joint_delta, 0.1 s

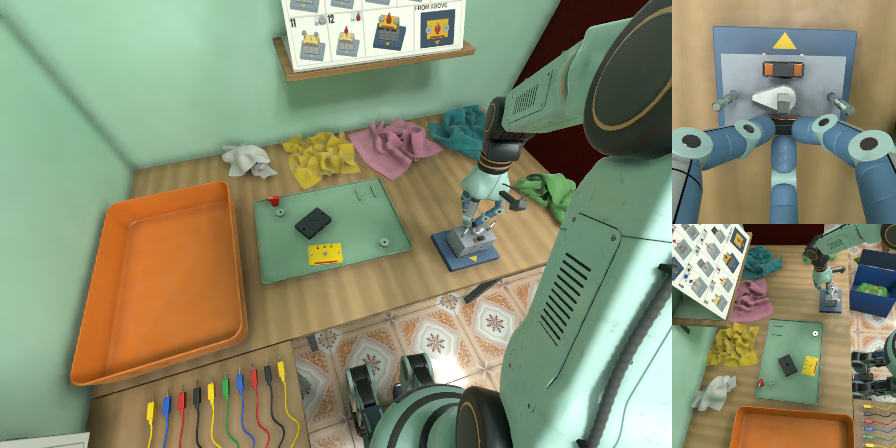R joints 24 19 105 -2 57 -90, 361 -199 96, -21 -2 -98, 38 92 -10, 7, tips 0 -16 146, 12 8 147, -4 2 145. Torso joints 196. Base. Camera 47 197 633, 55 -10 -83, -18 -98 0

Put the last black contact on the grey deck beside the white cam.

R499504501499495502493t500503499i497496499m500500500 B500500500
